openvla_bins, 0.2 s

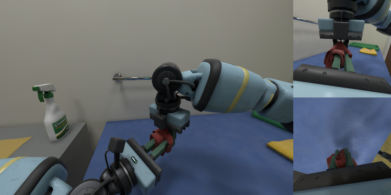R 72 141 342, 9 92 37, 66 22 -72, 16. L 50 127 310, 74 -32 60, 67 38 -63, 11. Base. Head -8 18. Camera 374, 0 -95 -31

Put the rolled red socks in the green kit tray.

128 128 128 128 127 126 30 127 128 127 128 128 128 44 128 128 128 128 128
